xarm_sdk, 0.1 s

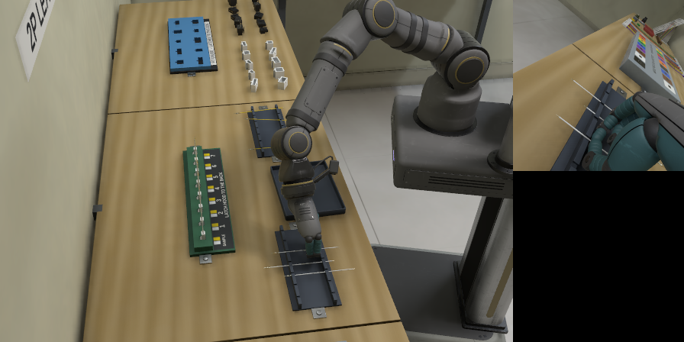R 336 431 812, -14 -3 -99, -22 98 0, 0, tips 15 34 90, 16 43 92, 5 36 62. Base. Camera 323 1222 1647, 12 -77 -63, -99 -16 0
arm.set_servo_cartesian([335.5, 431.4, 811.9, 179.9, -8.3, -167.2])
arm.set_gripper_position(0)
arm.move_thumb(14.7, 33.9, 90.2)
arm.move_index(16.0, 42.8, 91.7)
arm.move_middle(5.1, 36.5, 61.8)
base.move(0.0, 0.0, 0.0)

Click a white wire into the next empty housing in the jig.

arm.set_servo_cartesian([335.5, 431.4, 811.4, 179.9, -8.3, -167.2])
arm.move_thumb(15.7, 36.6, 88.7)
arm.move_index(16.9, 39.3, 90.0)
arm.move_middle(5.0, 36.5, 58.8)
base.move(0.0, -0.1, 0.0)
